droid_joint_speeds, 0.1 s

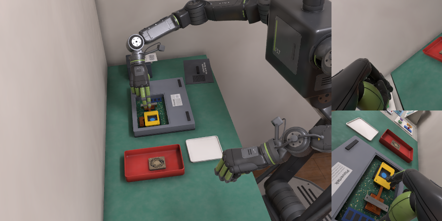R joints 74 48 -85 64 121 -67 -74, 537 -275 862, -5 2 -100, 19 98 1, 94, tips 17 -9 124, 22 103 125, 6 97 126, -10 40 66, -21 39 60. L joints 35 97 -53 127 33 -18 59, 447 340 977, 40 -12 -91, -88 25 -42, 0, tips 22 -44 81, 17 -48 125, 6 -44 74, -10 -40 66, -22 -39 60. Torso joints 417. Base. Camera 727 1036 1769, -16 -79 -60, -96 25 -8

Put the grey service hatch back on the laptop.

[0.00, 0.00, 0.00, 0.00, 0.00, 0.00, 0.00, 0.00, 0.000, 0.000, 0.000, 0.000, 0.000, 0.000, 0.000, 0.000, 0.000, 0.000, 0.000, 0.000, 0.000, 0.000, 0.000, 0.00, 0.00, 0.00, 0.00, 0.00, 0.00, 0.00, 1.00, 0.000, 0.000, 0.000, 0.000, 0.000, 0.000, 0.000, 0.000, 0.000, 0.000, 0.000, 0.000, 0.000, 0.000, 0.000, 0.000, 0.000, 0.000, 0.00]
